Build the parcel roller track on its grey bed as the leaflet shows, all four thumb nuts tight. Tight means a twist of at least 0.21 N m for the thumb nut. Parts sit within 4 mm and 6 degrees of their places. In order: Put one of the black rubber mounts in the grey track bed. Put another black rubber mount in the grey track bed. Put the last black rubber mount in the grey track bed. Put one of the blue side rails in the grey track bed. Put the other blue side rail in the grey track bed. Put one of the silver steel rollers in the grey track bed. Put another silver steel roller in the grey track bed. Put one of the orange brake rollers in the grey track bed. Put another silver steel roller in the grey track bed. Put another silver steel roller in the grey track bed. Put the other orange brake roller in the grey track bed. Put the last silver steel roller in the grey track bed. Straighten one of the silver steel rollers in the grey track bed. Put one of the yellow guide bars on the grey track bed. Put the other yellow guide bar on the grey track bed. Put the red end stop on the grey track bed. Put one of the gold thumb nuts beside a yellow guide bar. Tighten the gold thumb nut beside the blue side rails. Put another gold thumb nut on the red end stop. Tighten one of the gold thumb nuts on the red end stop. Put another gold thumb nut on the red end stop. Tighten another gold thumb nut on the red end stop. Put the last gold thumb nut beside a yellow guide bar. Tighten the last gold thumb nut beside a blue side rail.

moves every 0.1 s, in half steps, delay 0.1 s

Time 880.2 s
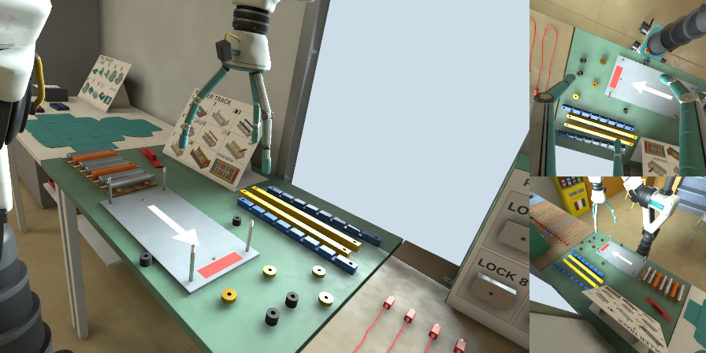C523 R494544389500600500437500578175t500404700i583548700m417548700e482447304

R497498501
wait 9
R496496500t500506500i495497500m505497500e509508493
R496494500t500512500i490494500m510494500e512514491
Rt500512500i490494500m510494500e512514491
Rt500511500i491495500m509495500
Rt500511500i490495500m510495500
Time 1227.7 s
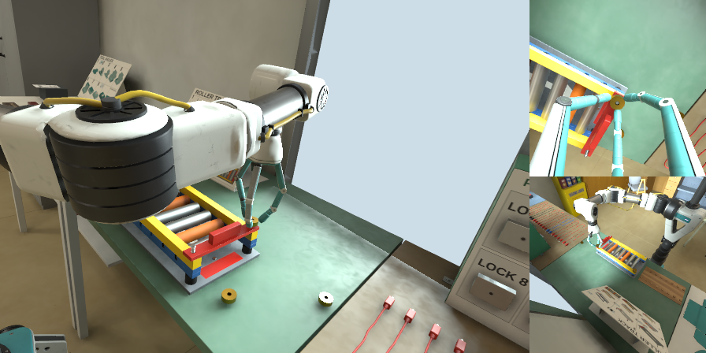C523 R508588400500600500586500450029t500478699i516510699m481510699e470528320

R497496501500358500500
R497496501498360499500
R497498501498360499500
R497498501498366499500t500501501i499499501m503499500
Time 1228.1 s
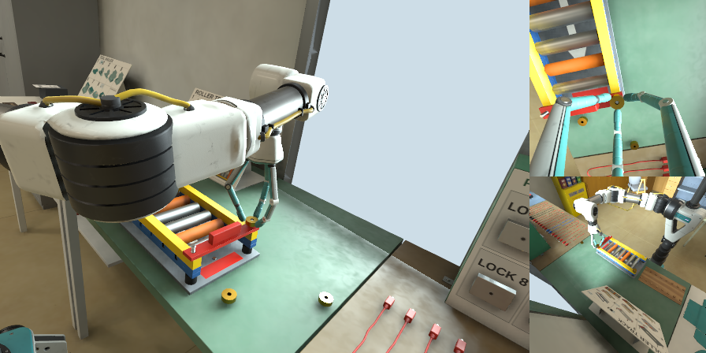C523 R508587400501600500594500534029t500478699i517510699m481510699e470527320

R497502501500406500500t500503501i497498501m505498500
R496506500t500504500i496498500
R496508500500486500500t500501500i498499500m501500500
R497506498500506500500t500507498i491494497m508495497
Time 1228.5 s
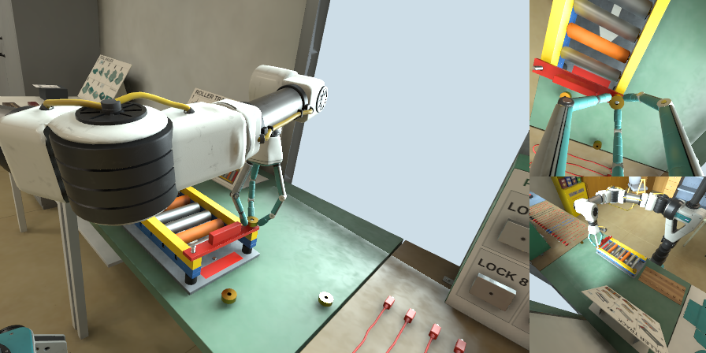C523 R508588400501600500573499569026t500480700i516510700m484510700e470528320

R498502499500548500500t500513495i484489493m516490493
R498500499500594500500t500517494i478486490m522487491e500496500
R497500501500628500500i478487491m520486492
R497498501500640500500i478488491m518486492
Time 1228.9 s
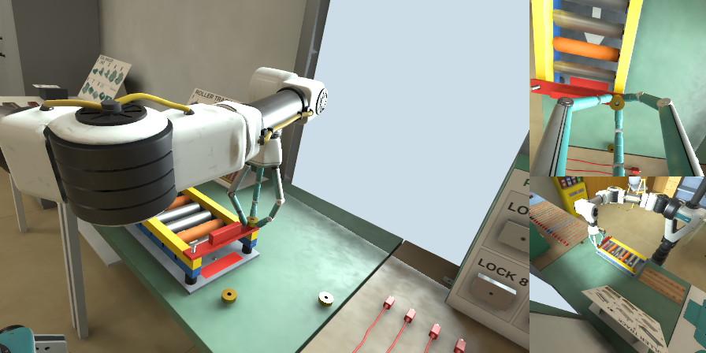C523 R508589400500600500596500529022t500481699i515508699m486510699e470528320

R497498501500642500500m517485492
R496498500500642500500
R495498501500642500500
R495498501501642498500e499498497
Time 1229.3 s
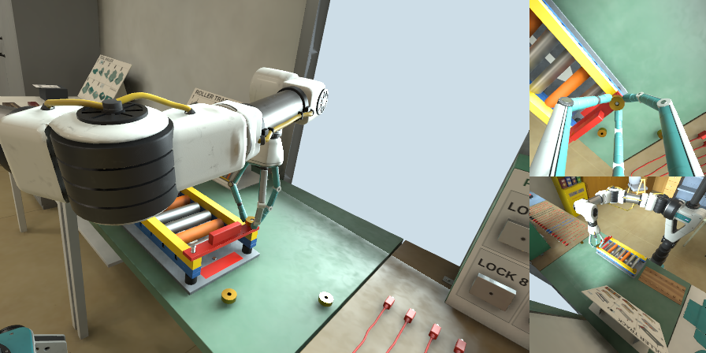C523 R508589400500600500584500445022t500481699i514509699m486510699e470528320

R495498501501640498500
R496498502501640498500
R496498502502642501500
R496498502502642501500
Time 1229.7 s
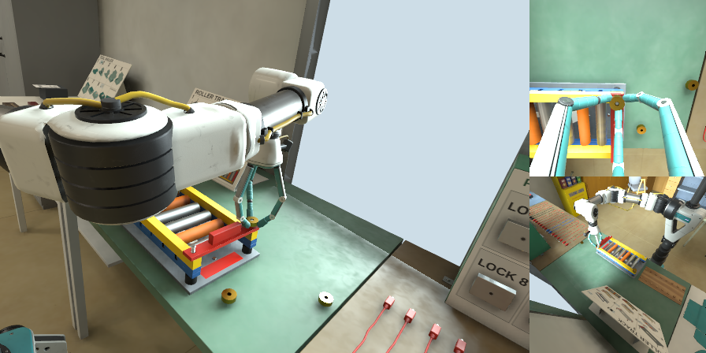C523 R508589400500600500512500401022t500482699i514509699m486510699e470528320

R496498502501642498500e499498497
R497498505501642498500m517484492
R497498505501642498500
R498498503502642501500
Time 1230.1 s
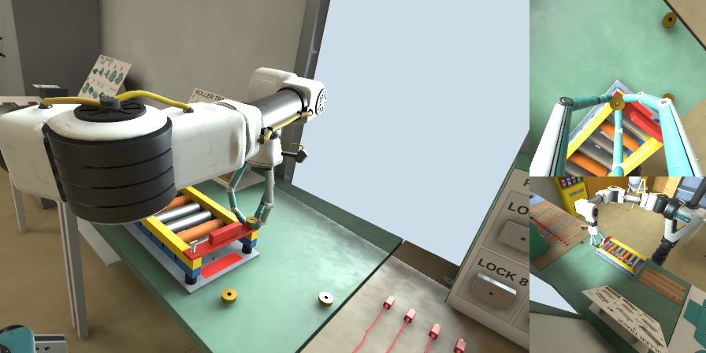C523 R508589400500600500431500427022t500482699i515509699m486510699e470528320

R498498503500642500500
R500498504500642500500e501498503
R500498504501642498500
R500498504501642498500
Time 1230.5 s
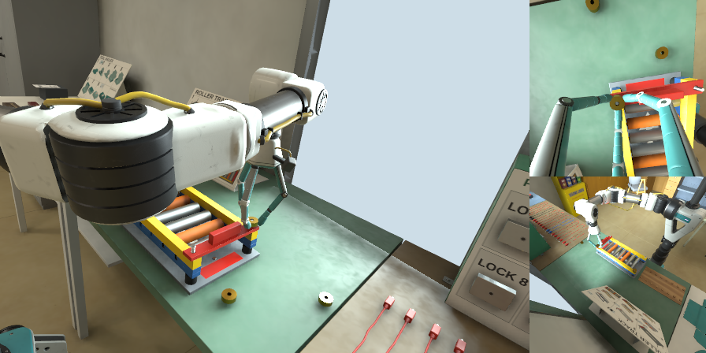C523 R508589400500600500400500506022t500482699i515509699m486510699e470527320

R501498503501642498500
R501498503501642498500i478488491m517483492
R499498502501642498500e499498497
R500498500501642498500
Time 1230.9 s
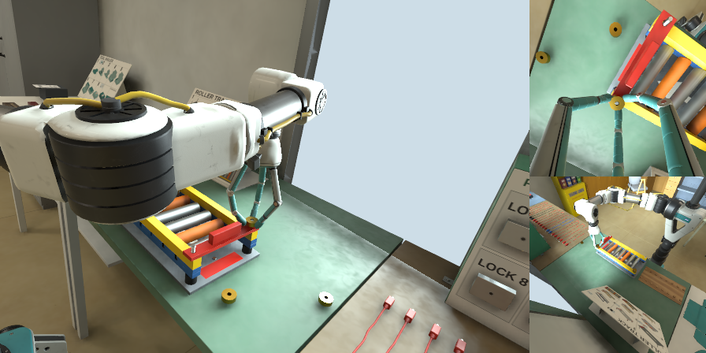C523 R507589400500600500441500580022t500481699i515509699m486509699e470528320

R500498500500642500500
R500498500500634500500
R500498500500594500500
R498498499501548498500
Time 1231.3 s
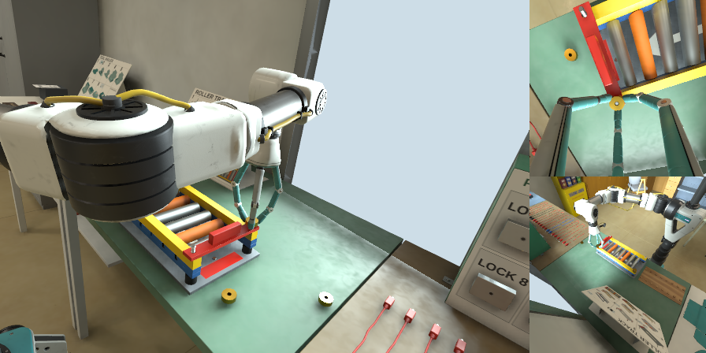C523 R508589400500600500515500599022t500481699i514509699m485509699e470528320

R498498499
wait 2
Rt500512497i484491494m513487495
R498494499t500504499i494497498m504496498
R498490499t500499500i501500500m499500500
R498486499500492500500t500499500i501501500m499500500
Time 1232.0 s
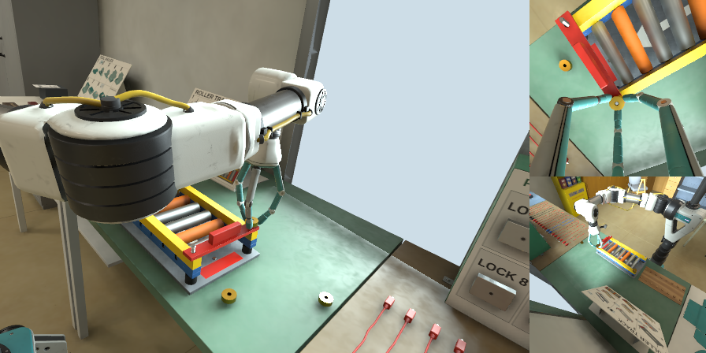C523 R508589400500600500522500598024t500480699i515509699m485510699e470528320

R498486499500450500500t500498500i501501500m498500500
R497490501500404500500t500498500i501500500m498501500
R497496501500372500500t500498500e501496503
R497498501498362499500
